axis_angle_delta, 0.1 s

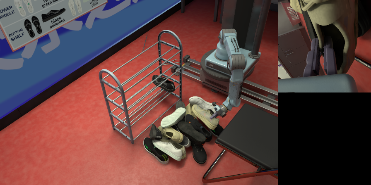R 554 187 159, 80 -37 -47, -46 11 -88, 8. Base. Camera 1731 731 1593, -50 -54 -67, -66 74 -10

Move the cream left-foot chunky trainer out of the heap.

position: 0.5 0.9 2.7; rotation: -0.39 -0.92 0.08 7.5; gripper: 0.0
base: 0.0 0.0 0.0
